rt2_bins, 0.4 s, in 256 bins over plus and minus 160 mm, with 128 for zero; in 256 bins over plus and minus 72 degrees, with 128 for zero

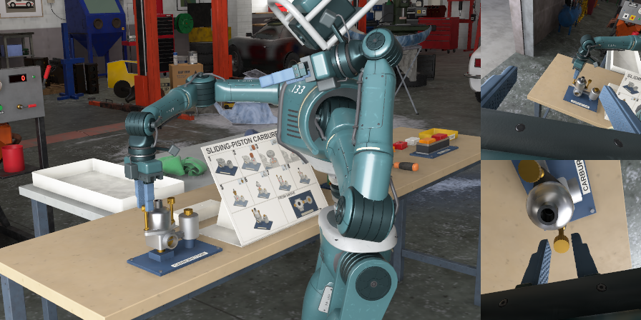R 502 -21 165, 0 0 -100, -61 79 0, 29. L 188 294 512, 84 -46 -29, -49 -87 -7, 110. Base. Camera 308 1535 659, -3 -97 -24, -100 4 -2

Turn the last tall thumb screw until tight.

0 128 128 128 128 128 128 255 128 128 128 128 128 128 0 128 128 128
